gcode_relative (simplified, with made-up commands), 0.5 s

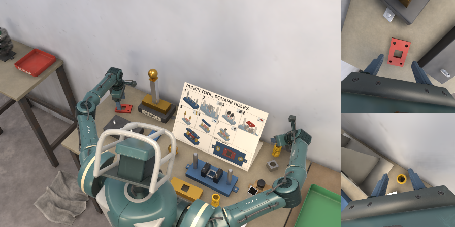R 669 -301 126, 43 44 -78, 71 -70 0, 54. L 550 527 56, 0 1 -100, -92 -40 0, 76. Base. Camera -396 -442 1429, 55 38 -75, 52 -85 -5

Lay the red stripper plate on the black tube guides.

T2 G91 G1 X3.0 Y-3.7 Z-37.1 A0.0 B0.0 C0.0 S35.9
